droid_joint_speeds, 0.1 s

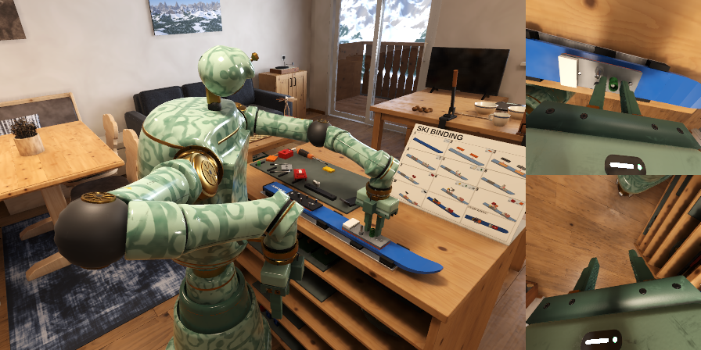R joints 32 108 -32 143 119 -86 79, 282 -372 129, 0 0 -100, 17 98 0, 54. L joints 90 1 -88 65 115 -107 -38, 538 -25 68, -1 0 -100, 71 -71 -1, 25. Torso joints 299. Base. Camera 321 -848 653, -12 89 -44, 99 11 -4

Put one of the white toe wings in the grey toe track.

[0.00, 0.00, -0.01, 0.00, 0.00, 0.01, -0.01, 0.51, 0.07, -0.02, 0.01, 0.01, 0.09, -0.07, 0.06, 0.78, 0.000, 0.000, 0.000, 0.00]
